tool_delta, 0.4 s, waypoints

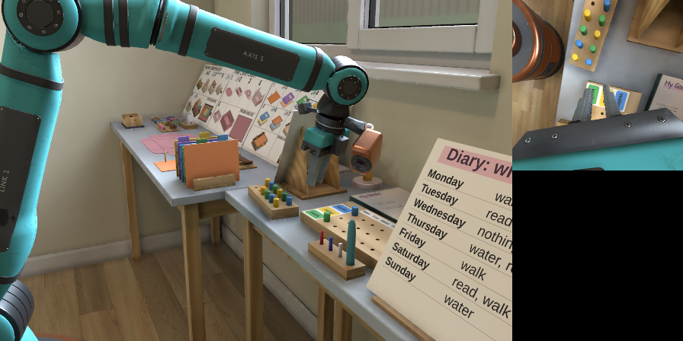R 125 303 967, -21 96 18, 64 0 76, 20. Camera 404, 0 28 96, 100 2 0

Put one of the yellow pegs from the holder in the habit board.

R599516531497500512500
